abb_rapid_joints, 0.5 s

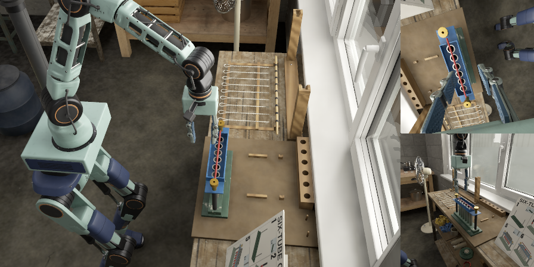R joints -38 20 -52 104 18 64 -110, 476 -37 1089, 1 0 -100, -100 0 -1, 50. Torso joints 385. Base. Camera 602 -850 2017, -11 66 -74, 99 12 -4
MoveAbsJ [-37.8,20.4,-51.9,103.6,17.8,64.1,-110.4], vmax, fine, tool0;
g_MoveTo 50.3;
Set_torso [385.0];
Set_base [0.0,0.0,0.0];

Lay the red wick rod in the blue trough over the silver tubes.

MoveAbsJ [-38.8,18.6,-52.5,104.2,16.1,65.1,-109.3], vmax, fine, tool0;
